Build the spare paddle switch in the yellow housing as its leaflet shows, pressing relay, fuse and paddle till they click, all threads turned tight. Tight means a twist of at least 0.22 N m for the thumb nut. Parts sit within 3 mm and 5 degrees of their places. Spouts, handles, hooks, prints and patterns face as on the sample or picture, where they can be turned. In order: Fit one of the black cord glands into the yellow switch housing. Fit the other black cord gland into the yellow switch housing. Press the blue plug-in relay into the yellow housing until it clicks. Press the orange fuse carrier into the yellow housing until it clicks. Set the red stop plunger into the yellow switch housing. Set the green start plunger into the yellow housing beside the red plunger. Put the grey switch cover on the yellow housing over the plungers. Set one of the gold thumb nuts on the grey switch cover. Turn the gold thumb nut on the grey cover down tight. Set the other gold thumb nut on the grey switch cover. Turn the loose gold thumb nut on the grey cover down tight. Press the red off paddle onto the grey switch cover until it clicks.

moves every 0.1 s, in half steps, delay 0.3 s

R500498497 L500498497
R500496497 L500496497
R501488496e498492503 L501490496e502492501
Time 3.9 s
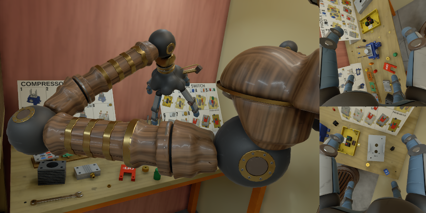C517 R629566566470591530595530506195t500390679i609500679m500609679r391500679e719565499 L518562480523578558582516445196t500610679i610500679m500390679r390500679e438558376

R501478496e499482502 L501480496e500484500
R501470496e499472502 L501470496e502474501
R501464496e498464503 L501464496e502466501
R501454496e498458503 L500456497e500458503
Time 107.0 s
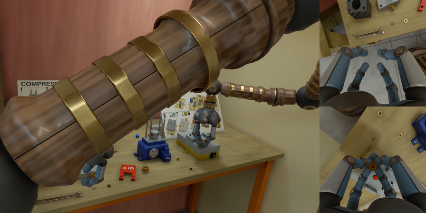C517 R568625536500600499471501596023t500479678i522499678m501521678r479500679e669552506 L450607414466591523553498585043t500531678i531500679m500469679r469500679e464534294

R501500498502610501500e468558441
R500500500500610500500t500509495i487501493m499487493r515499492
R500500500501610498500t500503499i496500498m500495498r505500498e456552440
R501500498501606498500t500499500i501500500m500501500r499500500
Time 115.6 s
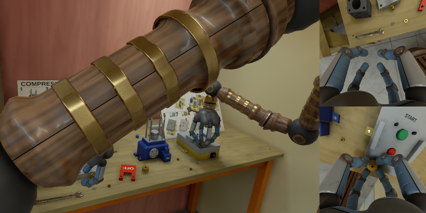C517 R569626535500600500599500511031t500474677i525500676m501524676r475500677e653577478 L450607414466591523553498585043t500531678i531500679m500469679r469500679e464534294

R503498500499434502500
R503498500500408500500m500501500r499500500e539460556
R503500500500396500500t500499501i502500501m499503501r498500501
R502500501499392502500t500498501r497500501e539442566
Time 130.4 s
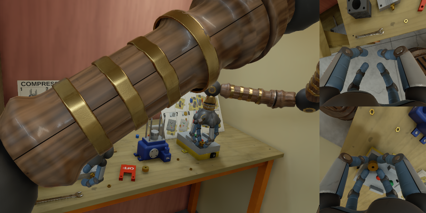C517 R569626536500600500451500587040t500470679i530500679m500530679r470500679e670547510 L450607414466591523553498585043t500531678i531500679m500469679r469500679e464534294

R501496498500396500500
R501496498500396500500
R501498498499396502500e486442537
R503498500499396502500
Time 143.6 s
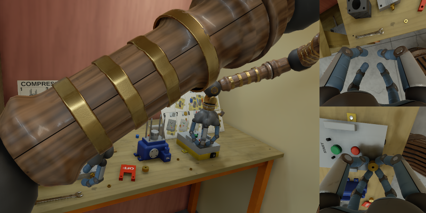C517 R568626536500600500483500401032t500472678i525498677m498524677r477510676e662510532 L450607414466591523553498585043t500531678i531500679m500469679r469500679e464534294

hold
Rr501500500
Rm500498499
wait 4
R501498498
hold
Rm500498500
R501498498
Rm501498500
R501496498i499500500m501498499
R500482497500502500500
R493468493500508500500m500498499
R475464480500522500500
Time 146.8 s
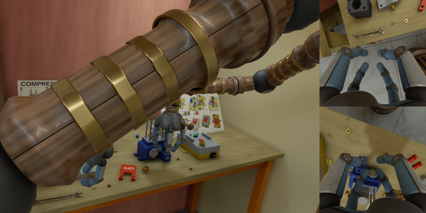C517 R517624501500600500400500506038t500471678i529500678m499529679r471500679e619541520 L450607413466591523553498585043t500531678i531500679m500469679r469500679e464534294

R448534466500540503500
R469534481500524503500
R487528491500512503500
hold
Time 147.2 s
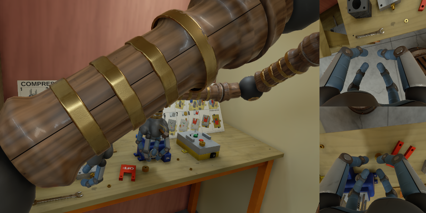C517 R503630492501600500408501539038t500471678i529500678m499529679r471500679e606546513 L450607413466591523553498585043t500531678i531500679m500469679r469500679e464534294

R503502500
hold
hold
R503508500
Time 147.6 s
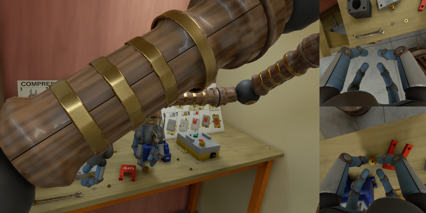C517 R500635491500600500412500547038t500471678i529500678m499529679r471500679e602550508 L450607413466591523553498585043t500531678i531500679m500469679r469500679e464534294

R502520501e492500497
R502526501
R502524501t500502500i498500500m501498500r502500500
R503522500t500504500i496500500m501495500r504500500
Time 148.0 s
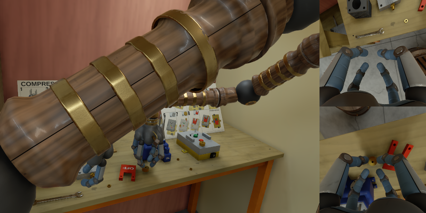C517 R500637490500600500412500547038t500471678i529500678m499529679r471500679e602550508 L450607413467591523553498585043t500531678i531500679m500469679r469500679e464534294

R504516501m500495500r504500500
Rt500504500i496500500m500495500r505500500
Rt500504500i496500500m500496500r505500500
R503498500t500504500i496500500m500495500r505500500
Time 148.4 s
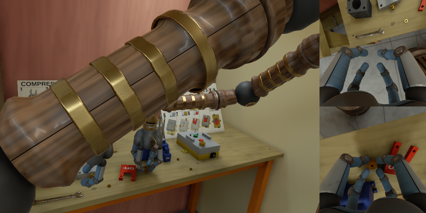C517 R500642491500600500412500547033t500474679i526500679m500526679r473500679e601551507 L450607413466591523553498585043t500531678i531500679m500469679r469500679e464534294

Rt500499500i498500500m500499500r502500500
Rt500504497i493500496m500492496r507500496
R503500500t500509495i486500492m500486492r514500492
Rt500513493i482501489m500481489r518500489
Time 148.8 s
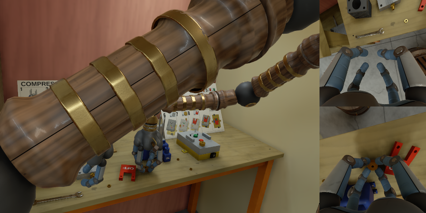C517 R500642491500600500412500547026t500477679i523500679m500522680r477500679e601552506 L450607413466591523553498585043t500531678i531500679m500469679r469500679e464534294

Rt500508496i489501494m500488493r512500493
hold
Ri489500495r512500494
Rm500488494
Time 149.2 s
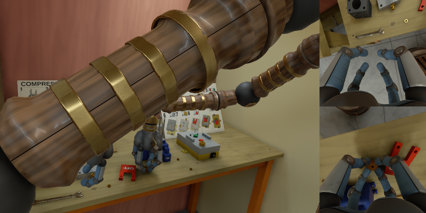C517 R500642491500600500412500547023t500478678i521500678m500521678r479500678e601552506 L450607413467591523553498585043t500531678i531500679m500469679r469500679e464534294

hold
hold
hold
R504498501
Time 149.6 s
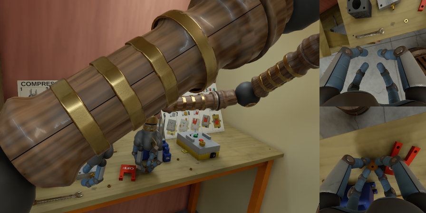C517 R500642491500600500412500547023t500478678i522500678m500521678r479500678e601552506 L450607413467591523553498585043t500531678i531500679m500469679r469500679e464534294

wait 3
R506482502
R512462504
R531444515e529484525
R552436524502500501500e549482534
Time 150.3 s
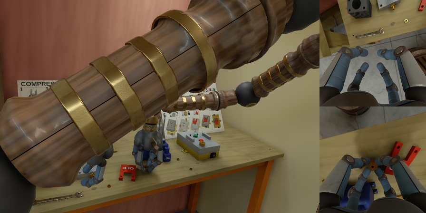C517 R500642491500600500412500547023t500478678i522500678m500521678r479500678e602552507 L450607413467591523553498585043t500531678i531500679m500469679r469500679e464534294

R570436537t500509496i487499493m501486493r514501493e568484535
R579442541500500503500t500510495i485499492m501484492r515501492e579486531
R583450549503498502500t500511495i483499491m500483491r517501491e585484528
R585456553503498502500t500511494e586482524
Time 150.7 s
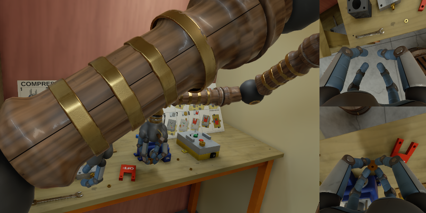C517 R508630494499600501412499547023t500478678i522500678m500521678r479500678e613549513 L450607413467591523553498585043t500531678i531500679m500469679r469500679e464534294

R585462557503500502500e588480520
R580464563505500503500e586478516
R575470570505500503500e583478514
R571474577505502503500e575476511
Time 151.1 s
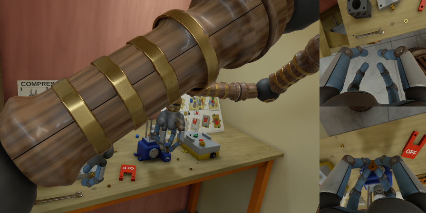C517 R523620504496600503411495546023t500478678i521499678m500521678r479500678e629546517 L450607413467591523553498585043t500531678i531500679m500469679r469500679e464534294

R566478583506502502500e567474508
R560480586506502502500e559472507
R554484590506504502500t500509496i486499493m500486493r514500493e549472507
R551486592504504501500t500507496i489499494m500489494r511500494
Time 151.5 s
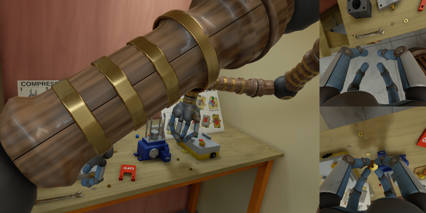C517 R541613521492599507412490546023t500478678i521499678m500521678r479500678e652540520 L450607413466591523553498585043t500531678i531500679m500469679r469500679e464534294

R547490594503502500500
R544494594502502497500
R540498596500502497500e507472515
R537504597496502495500t500509495i487500493m500487493r513501493e495472518
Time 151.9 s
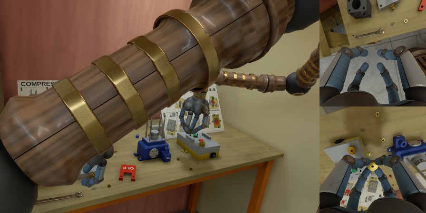C517 R552610541492599511413487548023t500478678i522499678m500521678r479500678e663535521 L450607414466591523553498585043t500531678i531500679m500469679r469500679e464534294

R534512597490502493500t500508496i488500494m500488494r512501494e476476520
R528520596489502492500t500510496i486500493m500486493r514500493e461480521
R521528578490502493500t500508496i488499494m500488494r512500494e454488517
R516532558492502494500t500510496i486499493m500486493r514500493e455496512
